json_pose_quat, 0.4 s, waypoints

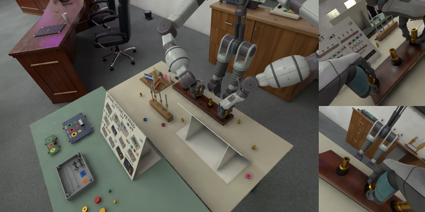R 482 113 59, 0 1 -100, -100 -8 -1, 21, tips 22 36 153, 34 77 155, 9 79 154. L 478 364 59, 0 -1 -100, -97 26 -1, 22, tips 21 -34 154, 34 -76 155, 9 -77 155. Base. Camera 1160 815 1017, -31 -61 -73, -80 58 -14
{"right": {"position": [0.482, 0.113, 0.059], "rotation": [0.004, -0.734, 0.679, 0.001], "gripper": 0.021, "thumb": [0.022, 0.036, 0.153], "index": [0.034, 0.077, 0.155], "middle": [0.009, 0.079, 0.154]}, "left": {"position": [0.478, 0.364, 0.059], "rotation": [0.003, 0.610, -0.792, 0.007], "gripper": 0.022, "thumb": [0.021, -0.034, 0.154], "index": [0.034, -0.076, 0.155], "middle": [0.009, -0.077, 0.155]}, "base": [0.000, 0.000, 0.000]}

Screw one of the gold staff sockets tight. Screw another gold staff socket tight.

{"right": {"position": [0.483, 0.114, 0.060], "rotation": [0.001, -0.768, 0.640, -0.003], "gripper": 0.004, "thumb": [0.023, 0.047, 0.150], "index": [0.033, 0.074, 0.153], "middle": [0.009, 0.072, 0.152]}, "left": {"position": [0.477, 0.364, 0.059], "rotation": [-0.001, 0.647, -0.763, 0.006], "gripper": 0.003, "thumb": [0.022, -0.047, 0.151], "index": [0.033, -0.070, 0.153], "middle": [0.009, -0.071, 0.152]}}
